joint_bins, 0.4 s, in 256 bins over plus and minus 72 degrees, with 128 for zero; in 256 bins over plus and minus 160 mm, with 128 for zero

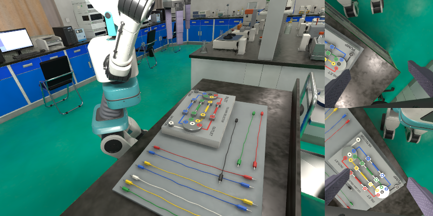R joints 161 40 -115 97 -35 109 -126, 311 -205 414, 0 0 -100, 0 100 0, 128. L joints 146 6 -128 53 -31 106 -145, 470 105 421, 0 0 -100, 0 100 0, 128. Torso joints 304. Base. Camera 66 -970 558, 18 83 -52, 96 -26 -8

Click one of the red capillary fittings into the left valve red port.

128 128 128 128 128 128 128 255 128 128 128 128 128 128 128 255 128 128 128 141
